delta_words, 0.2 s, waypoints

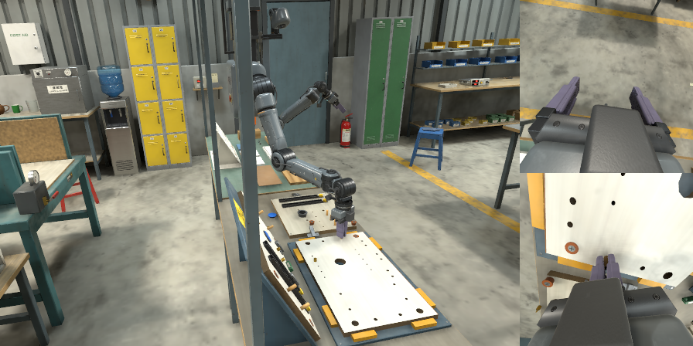R 307 773 1221, -1 100 0, -76 -1 -66, 8. L 507 466 2238, 67 72 18, 18 7 -98, 94. Base. Camera 821, -1 37 93, 100 4 0

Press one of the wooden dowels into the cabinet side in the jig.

R left 4 down 21 away 7 tipaway 1 close 8 L left 1 up 1 away 1 tipaway 0 B500500500
